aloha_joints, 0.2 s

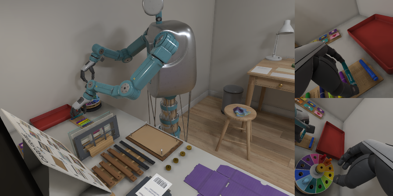R joints 53 22 -45 99 32 -84 31, 547 -94 1019, 0 1 -100, 95 31 1, 25, tips 15 27 125, 24 67 125, 7 67 126. L joints 47 11 -54 69 0 -71 95, 612 117 868, 22 -20 -95, -76 -64 -4, 43, tips 15 -8 124, 15 -88 125, 6 -44 69. Torso joints 381. Base. Camera 234 1212 1496, -6 -89 -46, -99 11 -8
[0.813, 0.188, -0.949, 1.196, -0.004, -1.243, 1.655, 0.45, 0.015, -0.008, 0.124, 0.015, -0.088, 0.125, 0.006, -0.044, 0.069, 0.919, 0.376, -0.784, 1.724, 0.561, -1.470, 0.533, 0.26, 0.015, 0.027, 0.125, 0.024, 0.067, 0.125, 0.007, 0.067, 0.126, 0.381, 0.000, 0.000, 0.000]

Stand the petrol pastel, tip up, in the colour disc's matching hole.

[0.783, 0.300, -1.055, 1.479, -0.110, -1.337, 1.599, 0.29, 0.016, -0.021, 0.124, 0.016, -0.074, 0.125, 0.006, -0.044, 0.067, 1.010, 0.360, -0.734, 1.744, 0.676, -1.544, 0.488, 0.26, 0.015, 0.027, 0.125, 0.024, 0.067, 0.125, 0.007, 0.067, 0.126, 0.382, 0.000, 0.000, 0.000]
